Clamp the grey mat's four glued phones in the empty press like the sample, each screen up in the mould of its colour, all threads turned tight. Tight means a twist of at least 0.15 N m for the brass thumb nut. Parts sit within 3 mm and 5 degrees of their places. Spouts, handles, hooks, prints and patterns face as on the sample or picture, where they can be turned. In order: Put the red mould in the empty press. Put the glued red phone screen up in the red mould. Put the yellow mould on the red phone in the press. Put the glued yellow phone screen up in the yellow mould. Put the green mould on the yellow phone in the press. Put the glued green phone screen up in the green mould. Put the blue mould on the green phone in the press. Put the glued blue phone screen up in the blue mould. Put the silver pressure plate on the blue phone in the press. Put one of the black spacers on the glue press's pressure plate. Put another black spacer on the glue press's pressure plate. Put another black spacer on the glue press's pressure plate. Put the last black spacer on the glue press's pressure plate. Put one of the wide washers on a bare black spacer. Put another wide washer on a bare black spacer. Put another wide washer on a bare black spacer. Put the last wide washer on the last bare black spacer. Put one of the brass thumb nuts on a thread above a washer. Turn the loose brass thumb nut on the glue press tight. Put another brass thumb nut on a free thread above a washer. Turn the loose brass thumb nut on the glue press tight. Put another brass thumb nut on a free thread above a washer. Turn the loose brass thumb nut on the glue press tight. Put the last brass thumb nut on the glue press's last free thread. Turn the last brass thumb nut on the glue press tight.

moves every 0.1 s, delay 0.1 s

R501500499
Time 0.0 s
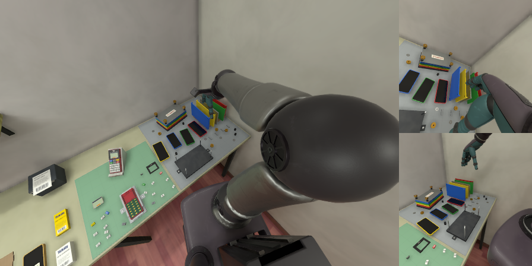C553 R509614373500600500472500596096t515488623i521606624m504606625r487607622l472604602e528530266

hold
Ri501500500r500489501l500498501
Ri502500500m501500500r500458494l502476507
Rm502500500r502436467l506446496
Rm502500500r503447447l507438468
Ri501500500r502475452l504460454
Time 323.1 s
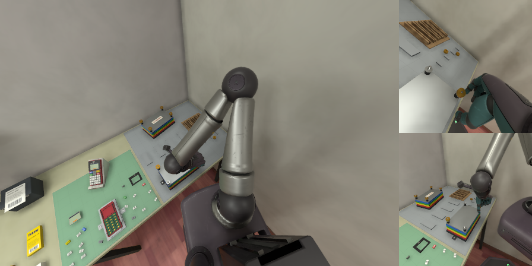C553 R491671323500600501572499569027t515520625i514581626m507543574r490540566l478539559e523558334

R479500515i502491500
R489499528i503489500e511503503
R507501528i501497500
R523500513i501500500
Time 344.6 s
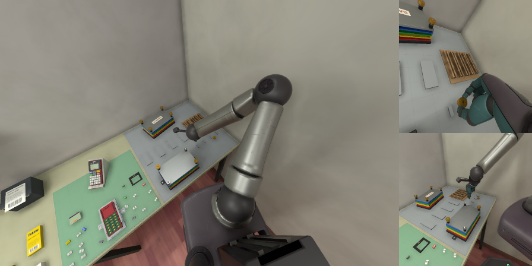C553 R491673368501600500500500600008t516531624i516564625m507544566r490541558l479540553e554556326

R467472460500451501500e505471462
R477488471500465501500m500501499r499501499l500501499e504488482
R487500484499480501500e504501498
R494503493
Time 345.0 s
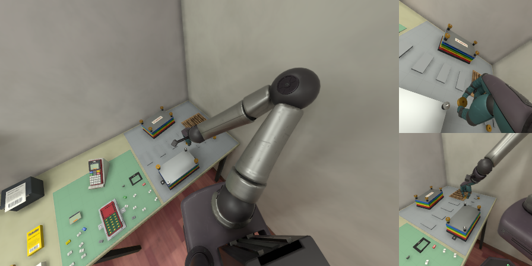C553 R480665355501600500448500585008t516531624i516564625m507544563r490542556l478541551e556550318

hold
hold
hold
hold
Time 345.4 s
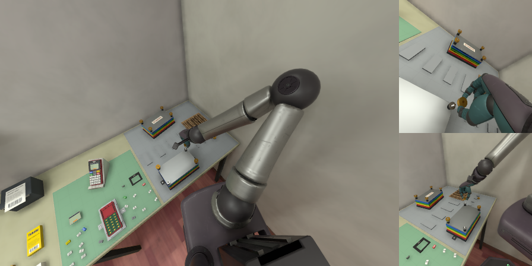C553 R479666354501600499444501583008t516531624i516564625m507545563r490542556l478542551e556550318

R500500498
R500501496
R499501495501500500500
R499501494
R499501494
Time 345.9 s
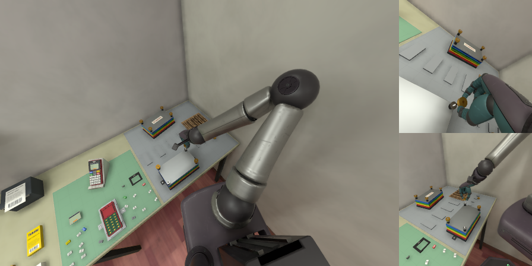C553 R479667353501600500444500583008t516531624i516564625m507545563r490542556l478542551e556551319

R499501494
R499501495
R500501497
R500502498
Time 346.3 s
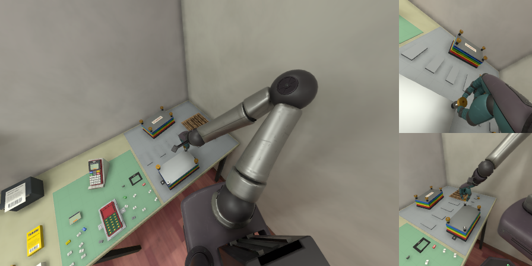C553 R478667352501600500444500583008t516531624i516564625m507545563r490542556l478542551e556552320

R500504498
R500505498
R501505499
R501505500
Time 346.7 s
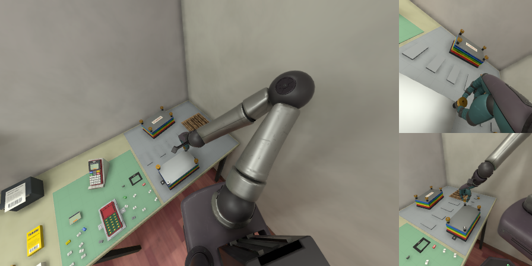C553 R478669351501600500444500583008t516531624i516564625m507545563r490542556l478542551e557554322

R501505499
R501505499
R501505499
R500504499
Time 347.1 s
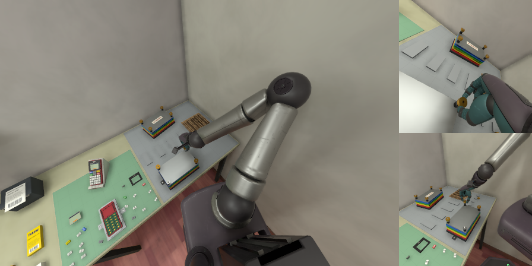C553 R478671351501600500444500583008t516531624i516564625m507545563r490542556l478542551e557556324

hold
R500499499t502515496r500501499
hold
hold
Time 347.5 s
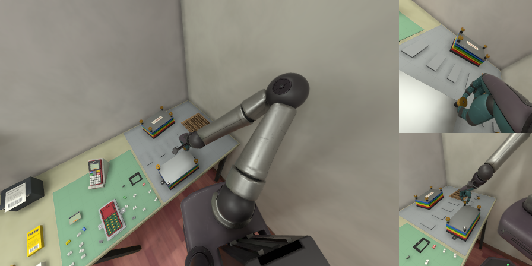C553 R478671351501600500444500583009t516531624i516564625m507545563r490543556l478542551e557556325

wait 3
Ri501486496
Rt501507498i500493498
Rt500499500i501500500
R501500499t500497500i501502500
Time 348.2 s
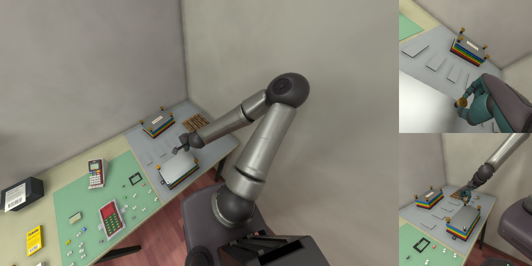C553 R478671351501600500444500583010t516530624i515564625m507545563r490543556l478542551e557556325

Rt500496500i501504500
Rt500491500i500508500m500499503r500498502l500499502
Ri499509500m500500506r500499503l500499503
Rt499494500i499505500m500500506r500498507l501498506
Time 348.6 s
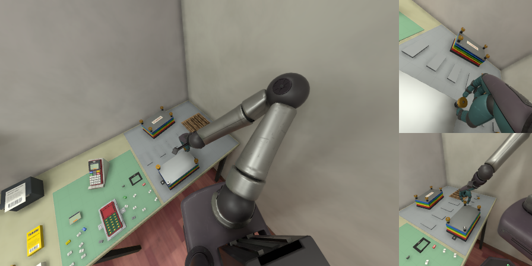C553 R478671351501600500444500583021t516522624i516572625m507544566r490541557l478541552e557557325

Rm500500506l500499504
R501499498m499499505
R501498495500500501500m499499504r500500502l500500502
R509498493m500500503r500500502
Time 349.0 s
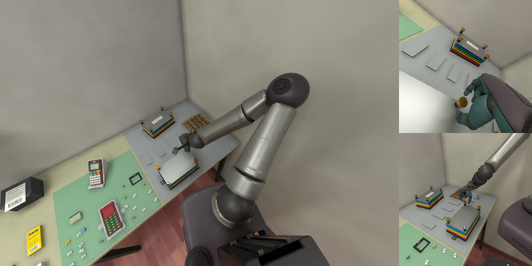C553 R478671351500600500444500583024t515520624i515573625m506543573r490540563l478540557e558556324

R521499493r500500502
R525499488r500500502l501500501
R521499478i500499500r500500502l501500501e519498484
R507500473i500496500
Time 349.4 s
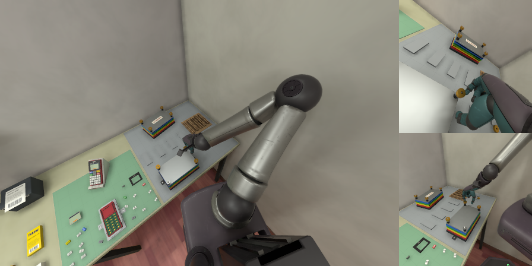C553 R485671347500600500445500583026t515520624i514577625m507544574r490540565l478540558e563555319

R491500473
R479500485i501496500l500499501
R473500501
R480500517
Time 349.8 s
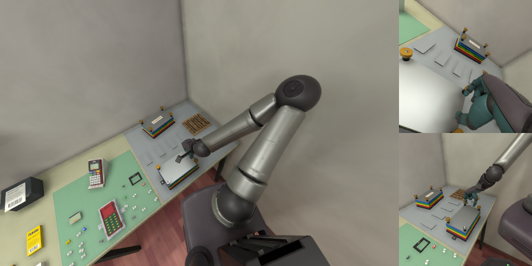C553 R480671342500600500444500583022t515520624i515570625m507544574r490540566l478539559e560556323

R493500526i500503501e495502506
R510500523i500504501e508500496
R524500514i499505501e518498486
R528500497e521497482
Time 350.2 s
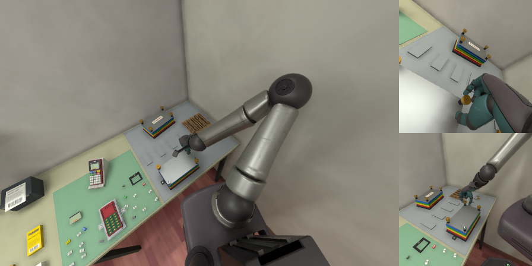C553 R481671349500600500444500583025t515520624i516576626m507544574r490540566l478539560e561556323

R523500481e519498484
R508499473i499496499e508500494
R492499473i500494499e495502507
R479500484i501494499e484504517
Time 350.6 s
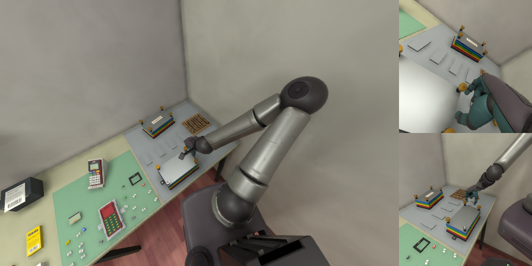C553 R484671343500600500445500583024t515520624i514574625m507544574r490540566l478539560e563556320

R473501501i501498500e479505520
R480501517e484504514
R494500526i500503500e495501504
R510499523i500505501e507498494
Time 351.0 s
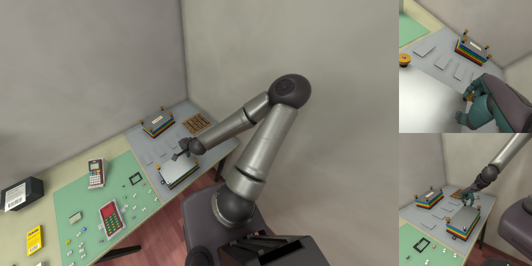C553 R478671346500600500444500583022t515520624i516569625m507544574r490540566l478539560e559557325

R524499514i499506501
R529499497
R524500481
R508500473i500496499
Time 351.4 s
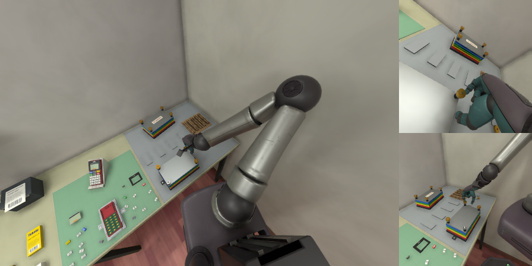C553 R485671347500600500444500583027t515520624i514579626m507544574r490540566l478539560e564556319

R491500473i501494499e496504507
R479500485i502494500e486506517
R472500501e480506520
R481500517e485503514
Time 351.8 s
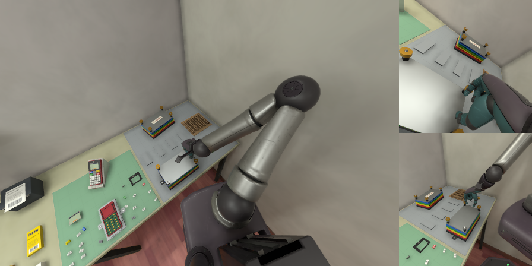C553 R480671342500600500444500583023t515520624i515571625m507544574r490540566l478539560e560557324

R494500525i500502500e495501504
R510499522i499504500e507498494
R524499513i498505500e517496485
R528500498e521495482
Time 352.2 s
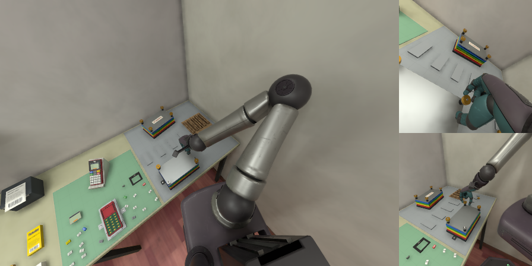C553 R481671349500600500444500583025t515520624i515576626m507544574r490540566l478539560e561557323

R524500481e519498484
R509500473i500496500
R492500473i501494500
R479500485
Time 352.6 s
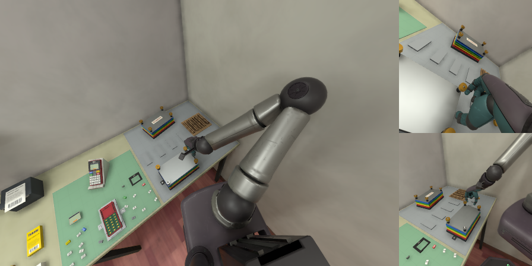C553 R485671343500600500445500583024t515520624i514574625m507544574r490540566l478539560e564557320

R472500500i501498500
R480500516i501500500e485504513
R494500526e496502504
R504500524i500504500e504501499
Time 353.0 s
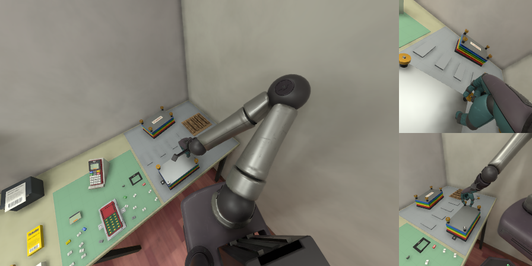C553 R478671346500600500444500583022t515520624i516570625m507544574r490540566l478539560e559558325

Ri499504500
R505499505i498502500
R502499500
hold
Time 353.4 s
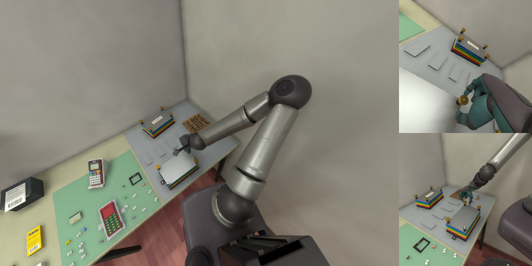C553 R479671350500600500444500583024t515520624i514575625m507544574r490540566l478539560e560558325

Ri500499500
R507500498
R518500497
R523500490
R521499480
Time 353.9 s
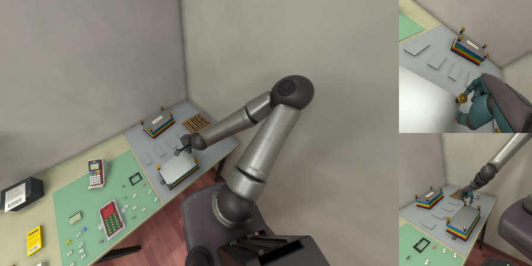C553 R482672349500600500444500583025t515520624i514577626m507544574r490540566l478539560e563557321

R507499474i501495500e508501495
R491500474i502494500e496505508
R478500485i502495500e485507518
R473500501
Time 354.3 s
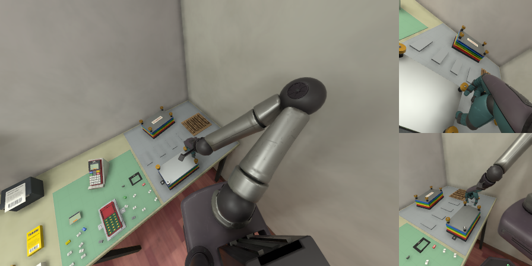C553 R483671342500600500445500583023t515520624i515572625m507544574r490540566l478539560e563558323

R481500516i500501500
R494500525
R510500523i499504500
R523500514i498504500e517497486
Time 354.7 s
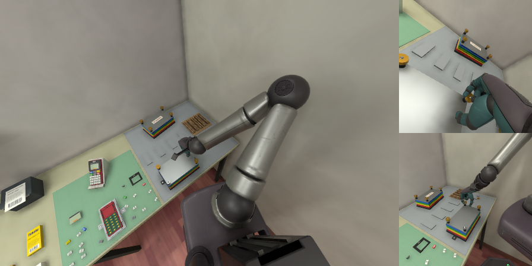C553 R478672347500600500444500583023t515520624i517571625m507544574r490540566l478539560e560558325

R528499498i498501500e522497483
R523499481i499498500e520498485
R508499472e509501495
R491500470i501494499
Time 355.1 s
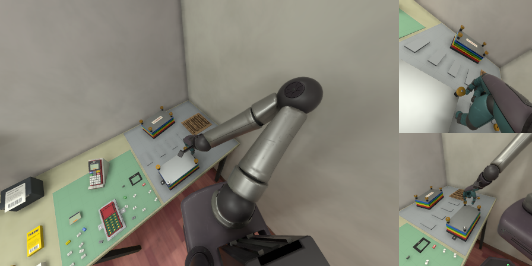C553 R485672346500600500445500583026t515520624i514578626m507544574r490540566l478539560e566558320

R478500482i501494499
R469500500i501497500
R478500519i501500500
R493500530e495502505
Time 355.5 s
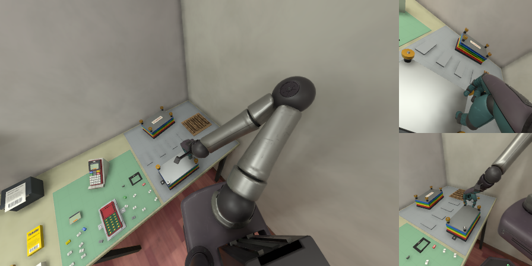C553 R478672342500600500444500583023t515520624i515572625m507544574r490540566l478539560e559559326

R504499527i500501500e504501498
R506499516
hold
hold
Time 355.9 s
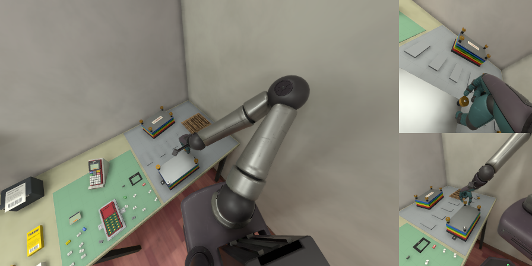C553 R478672350500600500444500583024t515520624i515573625m507544574r490540566l478539560e560559326

hold
R500500500t500505500i500496500
R500500501
R499501502i500496500
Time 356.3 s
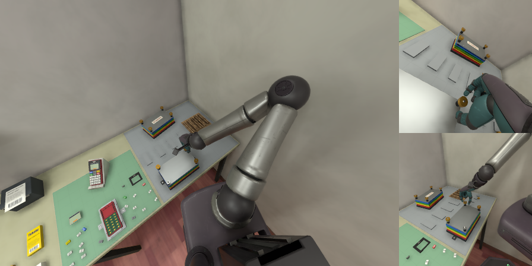C553 R478672351500600500444500583019t515523624i515571625m507544574r490540566l478539560e560559326

Rt500504500i500496500
R500501501t500503500i500496500
R500500500t500503500i500496500
Rt500504500i500496500
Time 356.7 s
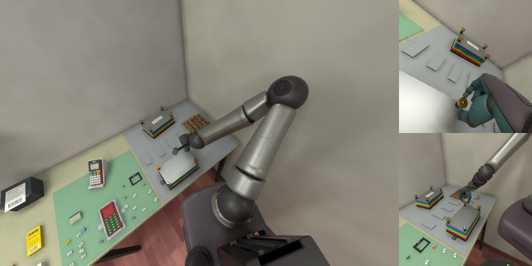C553 R478672351500600500444500583013t515527624i515566625m507544574r490540566l478539560e560560327

Ri500496500
Rt500504500i500496500
Rt500499500i500495500
Rt501510497i502491497m500500499r500500499l501500499
R501499499500502500500t502521493i503481492m500500497r500500497l501500497
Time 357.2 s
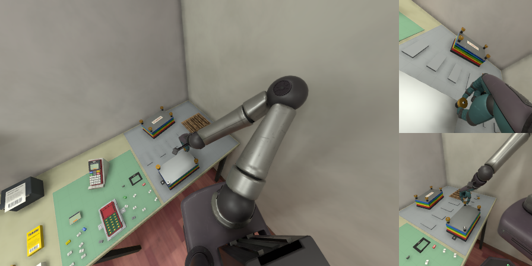C553 R478672351500600500444500583010t515528624i515563626m507544574r490540566l478539560e559560327

R501500499500513500500t503530488i505473487
R500499499500526500500i505474489m500500497r500500497
R500499499500535500500t503528489i505474489m500500497r500500497l501501497e474506518
R501499499500539500500m500500497
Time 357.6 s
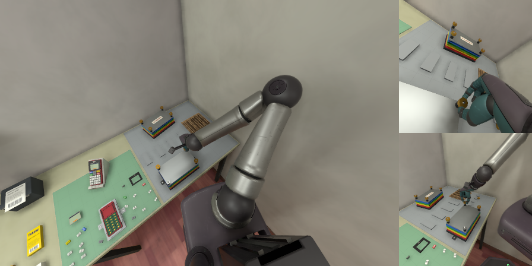C553 R478672352500600500467500594007t513530624i515562625m507544570r490540562l479539556e555561330

R501499499500540500500t506528489m500500497r500500497
R501499499500538499500m500500497r500500497l500500498e465507517
R501499499500530499500
R501499498500522499500m500500497r500501497l500500498
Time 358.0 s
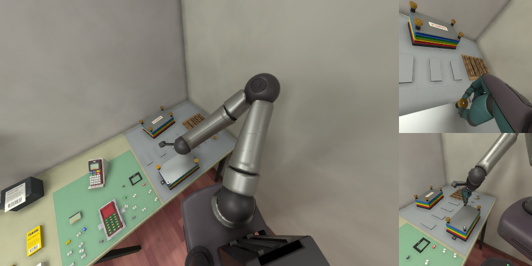C553 R478672351500600500512500599007t512530624i515561625m507544567r490540559l479540553e544563336

R501499498500516500500
R501499499500514500500t509528489m500500497l500501499
R502499499500513500500
R501499499500513500500m500501498r500501499l500501499
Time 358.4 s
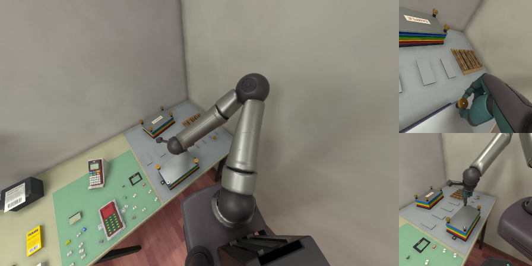C553 R478672351499600500530500595007t512531624i515562625m507544564r490541557l479540552e539564338

R501499499500513500500
R501499499500513500500e491506506
R501499499500514500500t510528489r499501499l500501499
R501499499500514500500
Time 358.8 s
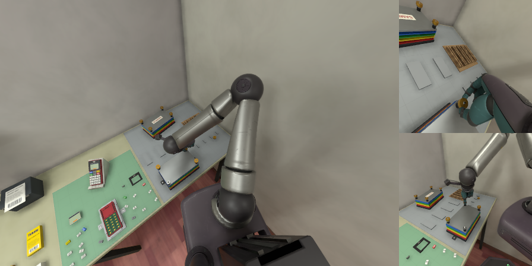C553 R478672351499600500545500589008t511531624i515562625m507545563r490542556l478541551e535566340

R501499498500513500500
R501499498500513500500
R501499499500497500500
R501499499500493500500
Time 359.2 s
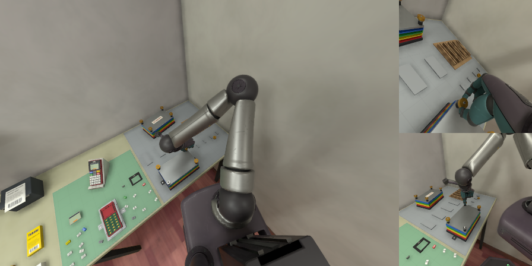C553 R478673351500600500555500584008t512531624i515562625m507545563r490542556l478542551e533566340

R501499499t512528488i505475489r500501500
hold
hold
R500499499500508500500
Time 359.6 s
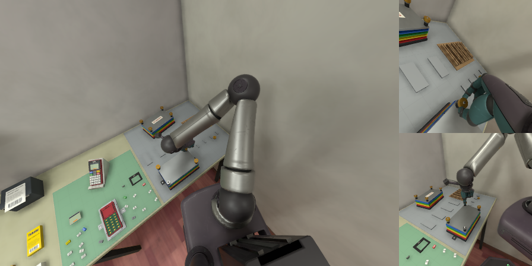C553 R478673351500600500550500587008t514531624i515562625m507545563r490543556l478542550e534566340

R500499499500515500500
R500499499500520500500
R501499499500521500500
R501499499500521500500e491509507
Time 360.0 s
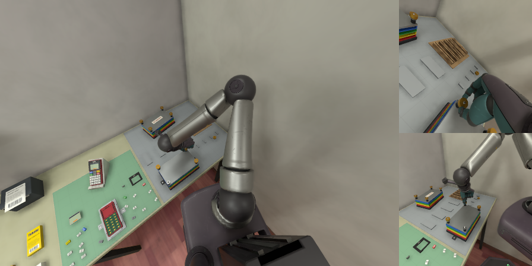C553 R478673351500600500566500575008t513531624i515562625m507545563r490543556l478542550e530567341

R501499499500520500500
R500499499500514500500
hold
R501499499500503500500
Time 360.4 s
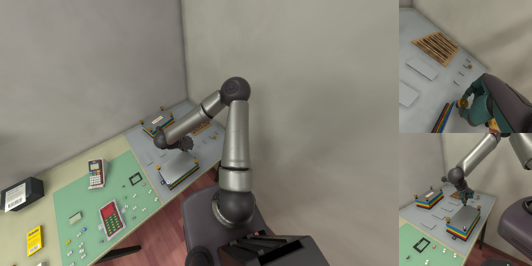C553 R478673351500600500578500563008t512531623i515562625m507545563r490543556l478542550e528570343

Rt513528489
hold
R501499499500502500500
R501499499500507500500
R501499499500512500500
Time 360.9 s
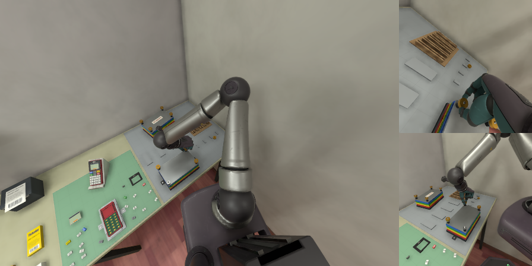C553 R478673351500600500579500561008t512531624i515562625m507545563r490543556l478542550e528570343

R500499499500516500500t514529488i504476490
R500499499500517501500
R500499500500512501500i502474488
Rt513528488i493471485
